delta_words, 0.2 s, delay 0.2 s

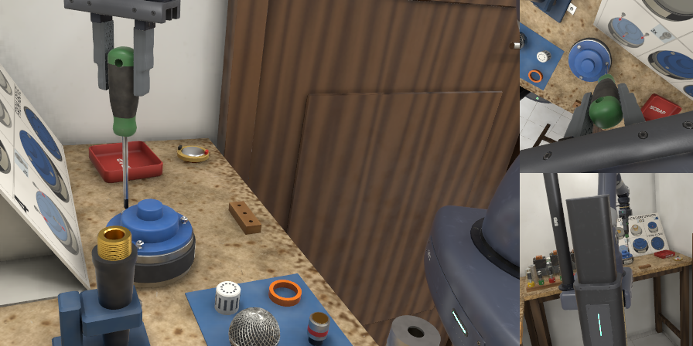R -135 166 563, 1 100 0, -97 0 26, 33. Camera 392, 5 42 90, 99 -11 0

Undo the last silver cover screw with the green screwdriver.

R left 1 cw 53 close 9
